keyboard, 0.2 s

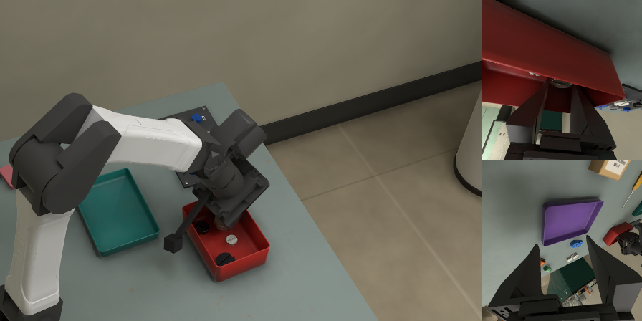R 53 1029 341, 1 81 59, -67 -44 60, 75. L 38 1099 856, 32 88 35, -67 -5 74, 38. Camera 1120, 5 74 67, 100 -6 0

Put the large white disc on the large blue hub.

L> x10
